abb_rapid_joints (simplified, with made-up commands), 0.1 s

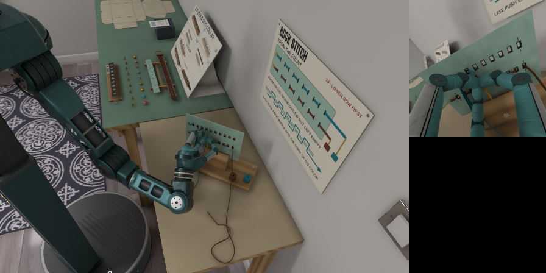R joints 84 32 60 125 -110 67, 356 -403 170, 99 13 -3, 4 -54 -84, 0, tips 0 -5 138, 10 6 137, -6 3 138. Torso joints 579. Base. Camera -194 -753 889, 56 37 -74, 59 -81 4
MoveAbsJ [84.0,31.8,60.5,124.5,-110.0,66.7], v10, fine, tool0;
g_MoveTo 0.0;
Set_thumb [0.0,-5.3,137.6];
Set_index [9.6,5.6,137.2];
Set_middle [-6.0,3.5,137.6];
Set_torso [579.0];
Set_base [0.0,0.0,0.0];

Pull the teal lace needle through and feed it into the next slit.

MoveAbsJ [86.0,34.8,63.2,120.9,-107.5,63.6], v300, fine, tool0;
g_MoveTo 5.7;
Set_thumb [0.0,10.0,125.4];
Set_index [-8.2,-4.3,121.3];
Set_middle [12.9,-6.9,119.5];
Set_base [0.1,0.0,0.0];
